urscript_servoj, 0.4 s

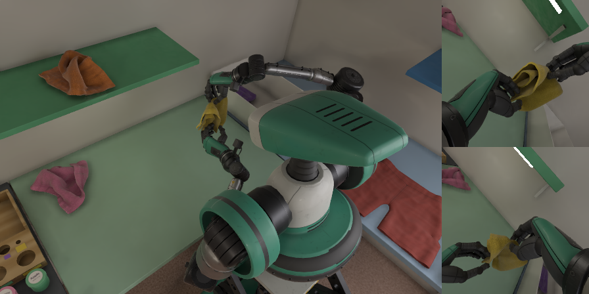R joints 109 59 -82 119 72 -68 45, 522 -127 271, 12 5 -99, 93 33 13, 4, tips 16 41 123, 21 61 126, 4 58 125, -12 54 122, -28 55 109. L joints 19 7 -57 115 -55 -57 146, 484 -115 173, 67 -74 -6, -74 -67 2, 14, tips 15 -33 123, 21 -61 124, 4 -64 125, -13 -60 122, -27 -62 110. Torso joints 213. Base. Camera -160 515 1015, 48 -50 -72, -65 -76 9
servoj([1.8945, 1.0231, -1.4341, 2.0797, 1.2545, -1.1925, 0.7920]) # right
rq_move(245) # right
set_thumb([0.016, 0.041, 0.123]) # right
set_index([0.021, 0.061, 0.126]) # right
set_middle([0.004, 0.058, 0.125]) # right
set_ring([-0.012, 0.054, 0.122]) # right
set_little([-0.028, 0.055, 0.109]) # right
servoj([0.3322, 0.1142, -0.9910, 2.0087, -0.9592, -0.9907, 2.5532]) # left
rq_move(217) # left
set_thumb([0.015, -0.033, 0.123]) # left
set_index([0.021, -0.061, 0.124]) # left
set_middle([0.004, -0.064, 0.125]) # left
set_ring([-0.013, -0.060, 0.122]) # left
set_little([-0.027, -0.062, 0.110]) # left
set_torso([0.213])
set_base([0.000, 0.000, 0.0000])

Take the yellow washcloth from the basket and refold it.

servoj([1.8953, 1.0233, -1.4334, 2.0797, 1.2556, -1.1931, 0.7909]) # right
rq_move(255) # right
set_thumb([0.017, 0.057, 0.116]) # right
set_index([0.020, 0.049, 0.121]) # right
set_middle([0.004, 0.053, 0.122]) # right
servoj([0.3514, 0.1276, -0.9934, 2.0071, -0.9438, -0.9978, 2.5619]) # left
rq_move(236) # left
set_thumb([0.015, -0.036, 0.125]) # left
set_index([0.021, -0.057, 0.126]) # left
set_middle([0.004, -0.057, 0.126]) # left
set_ring([-0.013, -0.053, 0.122]) # left
set_little([-0.027, -0.055, 0.110]) # left
